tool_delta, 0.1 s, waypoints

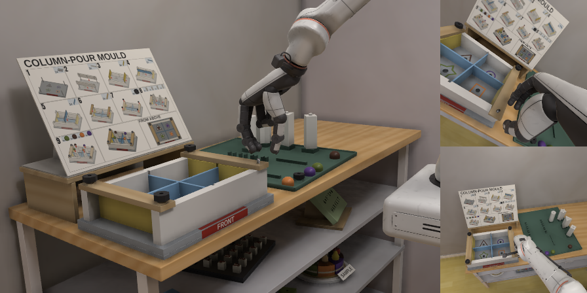R 97 283 1177, 5 100 -5, -75 7 66, 37, tips 21 37 177, 33 95 178, 9 96 177, -14 57 94, -30 56 85. Base. Camera 426, -1 23 97, 100 4 0

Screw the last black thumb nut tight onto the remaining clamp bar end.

R462504516501499488499t500500500i500500500m500500500r500500500l500500500 B500500500
